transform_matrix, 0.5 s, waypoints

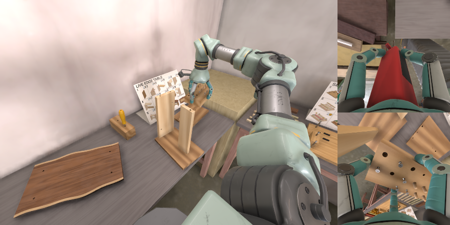R 433 -598 1173, 0 1 -100, 20 -98 -1, 97, tips 0 -54 147, 49 29 147, -50 30 147. L 386 429 1280, 1 0 -100, 50 -87 0, 39, tips 0 25 145, 22 -15 146, -28 -12 145. Base. Head -44 38. Camera 88 -62 1545, 57 -55 -61, -69 -72 0
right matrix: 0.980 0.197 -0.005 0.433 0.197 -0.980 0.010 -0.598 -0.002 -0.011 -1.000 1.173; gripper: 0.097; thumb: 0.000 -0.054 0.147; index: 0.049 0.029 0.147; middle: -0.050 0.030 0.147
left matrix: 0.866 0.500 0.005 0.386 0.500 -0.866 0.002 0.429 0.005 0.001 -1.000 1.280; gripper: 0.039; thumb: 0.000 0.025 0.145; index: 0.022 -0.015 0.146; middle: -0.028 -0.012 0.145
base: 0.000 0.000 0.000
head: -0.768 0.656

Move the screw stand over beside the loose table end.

right matrix: 0.999 0.033 -0.004 0.396 0.033 -0.999 -0.006 -0.689 -0.004 0.005 -1.000 0.987; gripper: 0.082; thumb: 0.000 -0.037 0.145; index: 0.007 0.015 0.137; middle: -0.006 0.016 0.137
left matrix: 0.866 0.500 0.005 0.386 0.500 -0.866 0.002 0.429 0.005 0.001 -1.000 1.281; gripper: 0.025; thumb: -0.001 -0.008 0.125; index: -0.017 0.007 0.116; middle: 0.017 0.013 0.111
